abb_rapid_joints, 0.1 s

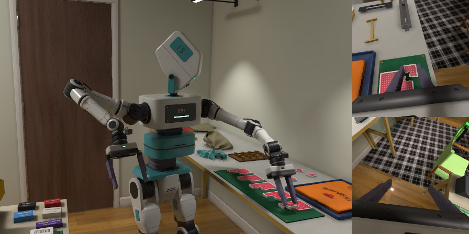R joints 31 120 -50 138 -110 32 46, 383 -420 165, 57 0 -82, 0 -100 -1, 128. L joints 70 31 -76 65 -120 52 23, 713 199 55, 55 -15 -82, -26 -97 0, 43. Torso joints 386. Base. Camera 1537 -1007 664, -81 56 -17, 57 82 2
T_ROB_R: MoveAbsJ [30.6,120.1,-49.8,137.5,-109.9,32.0,45.6], vmax, fine, tool0;
T_ROB_R: g_MoveTo 127.6;
T_ROB_L: MoveAbsJ [69.6,31.0,-76.4,65.4,-119.7,52.3,22.8], vmax, fine, tool0;
T_ROB_L: g_MoveTo 42.5;
Set_torso [385.7];
Set_base [0.0,0.0,0.0];

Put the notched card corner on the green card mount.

T_ROB_R: MoveAbsJ [30.6,120.1,-49.9,137.5,-109.9,31.9,45.5], vmax, fine, tool0;
T_ROB_L: MoveAbsJ [69.3,30.6,-76.5,64.7,-120.0,51.5,22.7], vmax, fine, tool0;
T_ROB_L: g_MoveTo 33.1;
Set_base [0.1,0.0,0.0];
